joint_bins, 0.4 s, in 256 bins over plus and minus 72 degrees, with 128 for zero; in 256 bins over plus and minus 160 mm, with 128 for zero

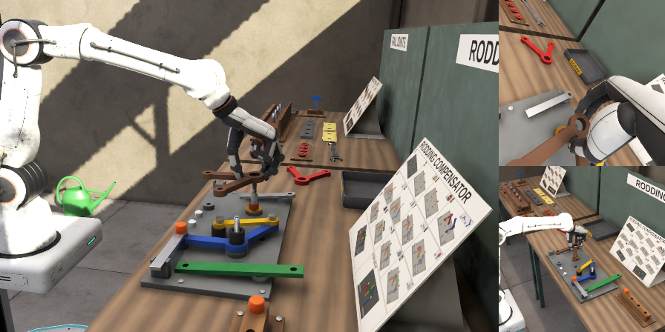R joints -6 7 99 9 47 -46, 659 134 981, 1 1 -100, 88 47 1, 47, tips 21 32 177, 34 100 178, 8 101 177, -15 61 80, -31 60 72. Torso joints 378. Base. Camera 796 -900 1341, -13 94 -31, 99 15 2

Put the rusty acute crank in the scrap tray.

128 128 126 126 130 129 61 128 128 128 128 128 128 128 128 128 128 128 128 128 128 128 128 128 128 128
